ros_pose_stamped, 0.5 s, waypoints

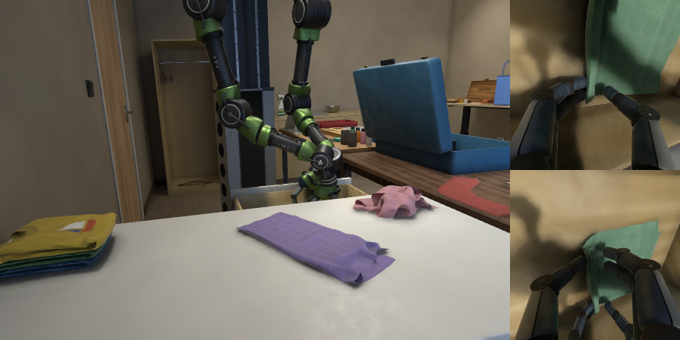R 328 42 685, -16 -38 -91, -23 -88 41, 22, tips 0 -20 145, 12 19 146, -12 20 146. L 208 75 685, -4 -33 -94, -26 -91 33, 22, tips 0 20 145, 12 -19 146, -12 -20 147. Base. Camera 1212 -634 1149, -87 44 -24, 46 89 -4
right_pose: {position: {x: 0.3285, y: 0.0424, z: 0.6848}, orientation: {x: 0.969, y: -0.129, z: -0.057, w: 0.202}}
right_gripper: {position: 0.0222}
right_thumb: {thumb_x: 0.0000, thumb_y: -0.0198, thumb_z: 0.1453}
right_index: {index_x: 0.0115, index_y: 0.0194, index_z: 0.1464}
right_middle: {middle_x: -0.0115, middle_y: 0.0196, middle_z: 0.1464}
left_pose: {position: {x: 0.2085, y: 0.0748, z: 0.6846}, orientation: {x: 0.977, y: -0.130, z: 0.004, w: 0.168}}
left_gripper: {position: 0.0222}
left_thumb: {thumb_x: 0.0000, thumb_y: 0.0201, thumb_z: 0.1453}
left_index: {index_x: 0.0115, index_y: -0.0187, index_z: 0.1465}
left_middle: {middle_x: -0.0115, middle_y: -0.0196, middle_z: 0.1466}
base: {forward: 0.0000, left: 0.0000, turn_left: 0.000}

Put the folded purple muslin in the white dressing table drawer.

right_pose: {position: {x: 0.3343, y: 0.0680, z: 0.7082}, orientation: {x: 0.974, y: -0.128, z: -0.056, w: 0.176}}
right_gripper: {position: 0.0221}
right_index: {index_x: 0.0115, index_y: 0.0191, index_z: 0.1462}
right_middle: {middle_x: -0.0115, middle_y: 0.0206, middle_z: 0.1464}
left_pose: {position: {x: 0.2144, y: 0.1005, z: 0.7086}, orientation: {x: 0.980, y: -0.127, z: 0.007, w: 0.152}}
left_thumb: {thumb_x: 0.0000, thumb_y: 0.0202, thumb_z: 0.1450}
left_index: {index_x: 0.0115, index_y: -0.0186, index_z: 0.1465}
left_middle: {middle_x: -0.0115, middle_y: -0.0204, middle_z: 0.1466}
base: {forward: -0.0001, left: 0.0002, turn_left: 0.001}
